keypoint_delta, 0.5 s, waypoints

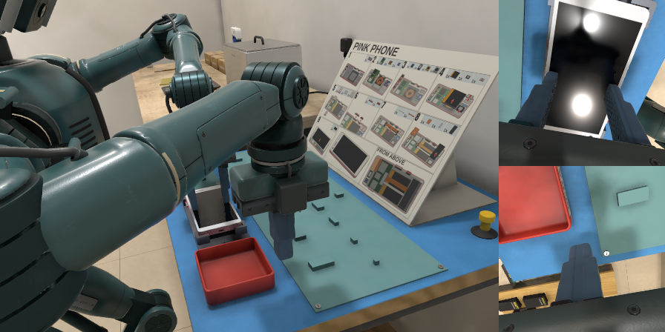R 19 302 412, 0 100 0, 95 0 31, 0. L -104 338 632, 2 100 1, -95 2 -30, 50. Base. Camera 376, -3 40 92, 100 9 0

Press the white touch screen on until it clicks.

R500500500 L500516499500500500500500500 B500500500
